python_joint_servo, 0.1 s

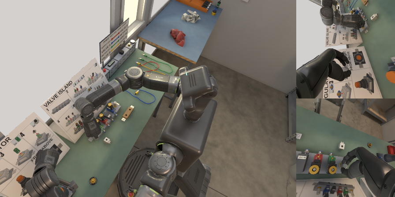R joints 82 -7 -91 62 98 -85 -87, 429 114 68, 31 -15 -94, -85 40 -34, 13, tips 15 33 124, 23 60 125, 5 62 125, -10 40 61, -21 39 55. L joints 74 88 -65 110 105 -53 -62, 451 394 219, 45 18 -88, -35 94 1, 21, tips 15 -29 124, 24 -65 125, 7 -65 125, -10 -40 66, -21 -39 60. Torso joints 290. Base. Camera 91 487 1065, 14 -59 -79, -89 -43 17
right.servo_j([1.438, -0.121, -1.581, 1.088, 1.711, -1.480, -1.510])
right.gripper.move(0.013)
right.move_thumb(0.015, 0.033, 0.124)
right.move_index(0.023, 0.060, 0.125)
right.move_middle(0.005, 0.062, 0.125)
right.move_ring(-0.010, 0.040, 0.061)
right.move_little(-0.021, 0.039, 0.055)
left.servo_j([1.294, 1.538, -1.139, 1.913, 1.832, -0.930, -1.084])
left.gripper.move(0.021)
left.move_thumb(0.015, -0.029, 0.124)
left.move_index(0.024, -0.065, 0.125)
left.move_middle(0.007, -0.065, 0.125)
left.move_ring(-0.010, -0.040, 0.066)
left.move_little(-0.021, -0.039, 0.060)
torso.move(0.290)
base.move(0.000, 0.000, 0.000)

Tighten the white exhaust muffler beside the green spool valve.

right.servo_j([1.431, -0.064, -1.570, 1.174, 1.643, -1.349, -1.005])
right.gripper.move(0.000)
right.move_thumb(0.017, 0.054, 0.116)
right.move_index(0.022, 0.051, 0.122)
right.move_middle(0.006, 0.051, 0.121)
right.move_ring(-0.010, 0.040, 0.059)
right.move_little(-0.021, 0.040, 0.053)
left.servo_j([1.293, 1.538, -1.140, 1.912, 1.833, -0.929, -1.086])
left.move_thumb(0.016, -0.029, 0.124)
left.move_middle(0.006, -0.064, 0.126)
